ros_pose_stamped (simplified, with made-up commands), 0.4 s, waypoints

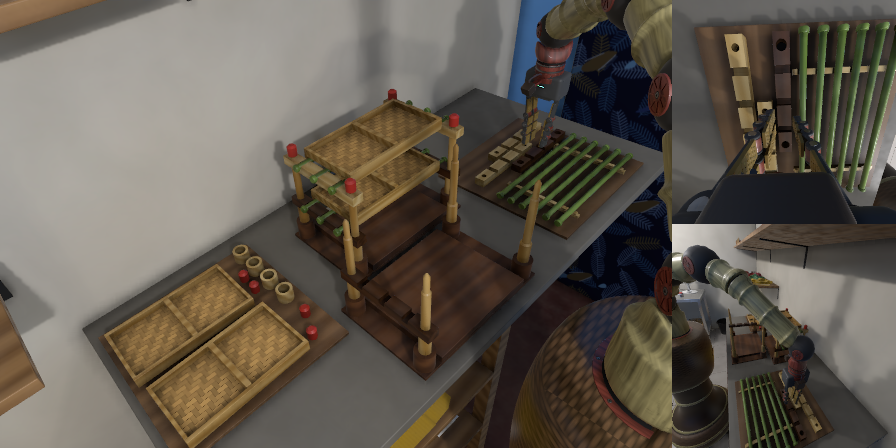R 556 -552 73, -1 1 -100, -100 -2 1, 28. Base. Camera 25 516 811, 60 -44 -67, -66 -74 -10
pose: {position: {x: 0.5560, y: -0.5524, z: 0.0726}, orientation: {x: -0.713, y: 0.701, z: 0.007, w: 0.000}}
gripper: {position: 0.0282}
base: {forward: 0.0000, left: 0.0000, turn_left: 0.000}

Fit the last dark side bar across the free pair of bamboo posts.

pose: {position: {x: 0.5536, y: -0.5518, z: 0.0459}, orientation: {x: -0.712, y: 0.703, z: -0.002, w: -0.002}}
